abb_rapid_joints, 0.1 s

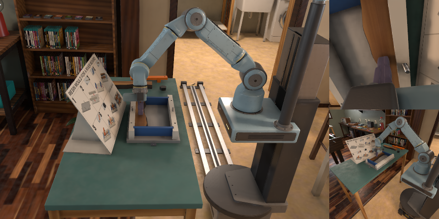R joints 6 46 21 94 -6 47 -99, 606 138 855, -3 33 -94, 100 2 -2, 0. Torso joints 477. Base. Camera 598 1338 1555, -7 -87 -49, -100 6 5
MoveAbsJ [6.1,46.2,21.4,93.9,-6.3,47.3,-98.8], vmax, fine, tool0;
g_MoveTo 0.0;
Set_torso [477.2];
Set_base [0.0,0.0,0.0];

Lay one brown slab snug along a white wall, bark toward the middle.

MoveAbsJ [7.3,44.0,21.7,93.5,-7.0,50.4,-99.6], vmax, fine, tool0;
Set_base [0.0,-0.2,0.0];
